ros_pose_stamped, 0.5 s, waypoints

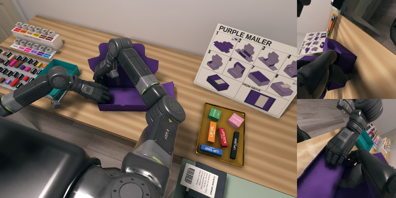R 462 85 88, 11 -12 -99, -30 94 -15, 68, tips 15 5 124, 21 90 125, 3 86 125, -12 89 122, -27 90 109. L 407 115 23, 42 0 -91, 2 100 1, 23, tips 15 -28 125, 21 -66 125, 4 -66 125, -12 -67 122, -28 -68 110. Base. Camera 9 -253 754, 54 18 -83, 33 -94 2
right_pose: {position: {x: 0.4620, y: 0.0852, z: 0.0877}, orientation: {x: -0.154, y: 0.985, z: -0.070, w: 0.043}}
right_gripper: {position: 0.0678}
right_thumb: {thumb_x: 0.0150, thumb_y: 0.0053, thumb_z: 0.1244}
right_index: {index_x: 0.0209, index_y: 0.0900, index_z: 0.1254}
right_middle: {middle_x: 0.0033, middle_y: 0.0863, middle_z: 0.1250}
right_ring: {ring_x: -0.0124, ring_y: 0.0891, ring_z: 0.1218}
right_little: {little_x: -0.0272, little_y: 0.0904, little_z: 0.1085}
left_pose: {position: {x: 0.4069, y: 0.1145, z: 0.0233}, orientation: {x: 0.011, y: 0.976, z: 0.003, w: 0.215}}
left_gripper: {position: 0.0229}
left_thumb: {thumb_x: 0.0145, thumb_y: -0.0281, thumb_z: 0.1246}
left_index: {index_x: 0.0207, index_y: -0.0661, index_z: 0.1255}
left_middle: {middle_x: 0.0039, middle_y: -0.0660, middle_z: 0.1248}
left_ring: {ring_x: -0.0123, ring_y: -0.0666, ring_z: 0.1218}
left_little: {little_x: -0.0275, little_y: -0.0684, little_z: 0.1096}
base: {forward: 0.0000, left: 0.0000, turn_left: 0.000}

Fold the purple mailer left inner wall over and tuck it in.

right_pose: {position: {x: 0.4625, y: 0.0793, z: 0.1118}, orientation: {x: -0.152, y: 0.984, z: -0.084, w: 0.038}}
right_gripper: {position: 0.0646}
right_thumb: {thumb_x: 0.0152, thumb_y: 0.0053, thumb_z: 0.1240}
right_index: {index_x: 0.0217, index_y: 0.0807, index_z: 0.1262}
right_middle: {middle_x: 0.0039, middle_y: 0.0928, middle_z: 0.1258}
right_ring: {ring_x: -0.0125, ring_y: 0.0889, ring_z: 0.1218}
right_little: {little_x: -0.0272, little_y: 0.0903, little_z: 0.1086}
left_pose: {position: {x: 0.4091, y: 0.1147, z: 0.0220}, orientation: {x: 0.012, y: 0.977, z: 0.003, w: 0.215}}
left_gripper: {position: 0.0226}
left_thumb: {thumb_x: 0.0147, thumb_y: -0.0281, thumb_z: 0.1247}
left_index: {index_x: 0.0205, index_y: -0.0659, index_z: 0.1254}
left_middle: {middle_x: 0.0039, middle_y: -0.0653, middle_z: 0.1248}
left_ring: {ring_x: -0.0123, ring_y: -0.0666, ring_z: 0.1217}
left_little: {little_x: -0.0275, little_y: -0.0686, little_z: 0.1096}
base: {forward: 0.0000, left: -0.0001, turn_left: 0.000}
